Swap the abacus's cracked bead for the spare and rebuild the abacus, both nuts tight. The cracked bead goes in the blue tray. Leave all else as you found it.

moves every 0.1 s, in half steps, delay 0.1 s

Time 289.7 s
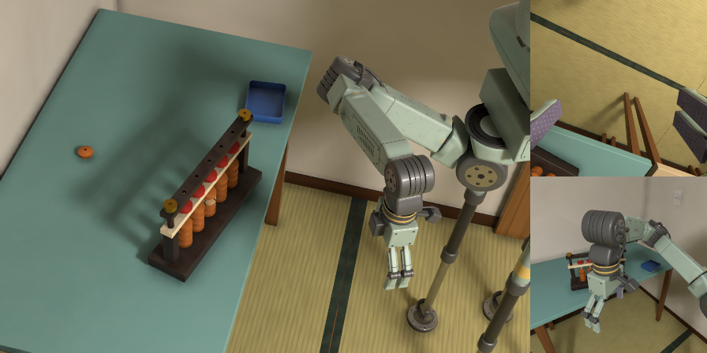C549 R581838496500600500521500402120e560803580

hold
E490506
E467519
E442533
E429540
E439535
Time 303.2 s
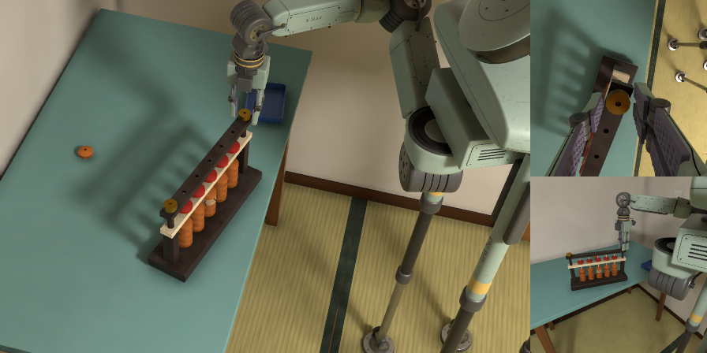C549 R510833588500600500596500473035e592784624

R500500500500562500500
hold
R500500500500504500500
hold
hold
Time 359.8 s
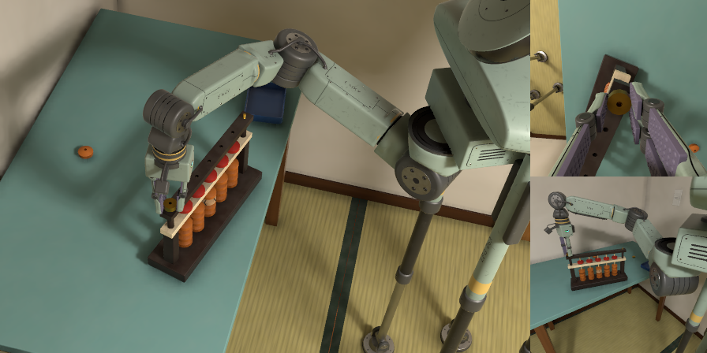C549 R474832521500600500400500491025e531792588

R498500500500392500500e498506500
R498500500500392500500e502492500
R498500498500390500500
R498500498500390500500
R498500498500390500500e502494500
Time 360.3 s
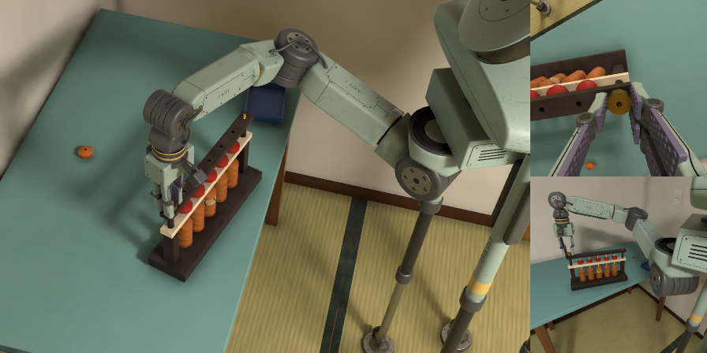C549 R474832521500600500456500410025e531794588

R498500498498392500500
R500500498500394500500e498504498
R500500498500394500500
R500500498498398500500
R500500498500438500500
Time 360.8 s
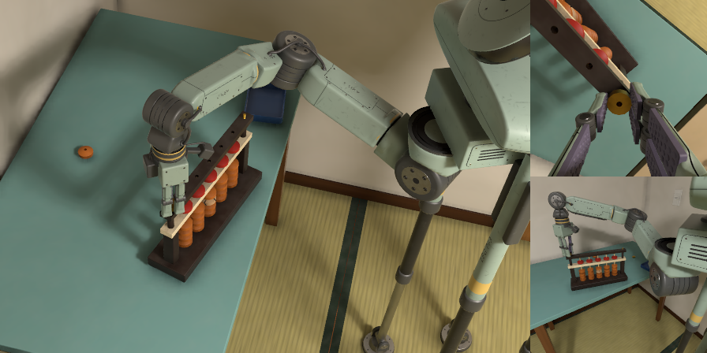C549 R474832521500600500551500414025e530795588

R500500498500476500500
hold
hold
R500500498498546500510
R500500498498590500500
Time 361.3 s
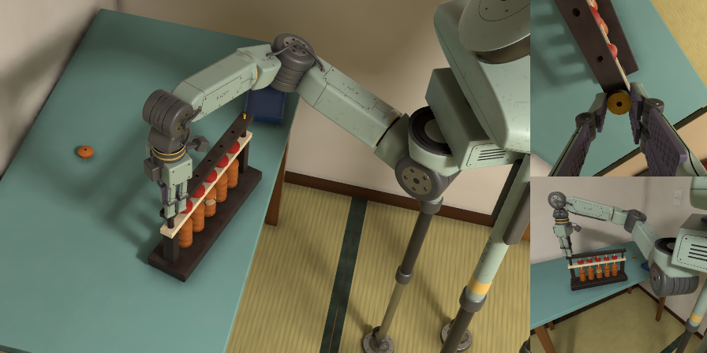C549 R474832521500600500550500413027e530795587

R500500500500608500500
R500500500500608500500
R500500500500608500500
R502500500500606500500
R500500500500608500500
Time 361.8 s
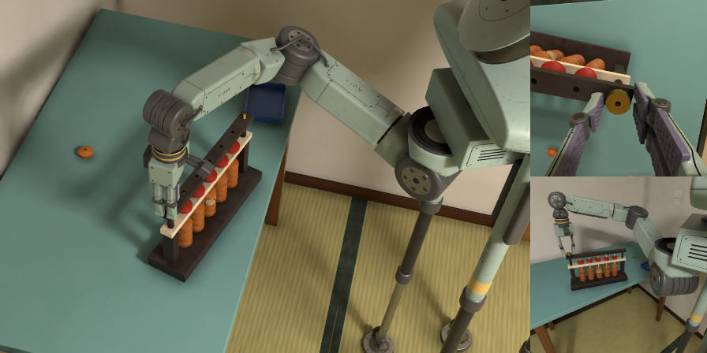C549 R474832521500600500453500412035e532790587

R500500502500608500500
R500500502500606500500
R500498500500608500500e514468497
R500498500498608500500e508482498
R500500500498608500500e502498502
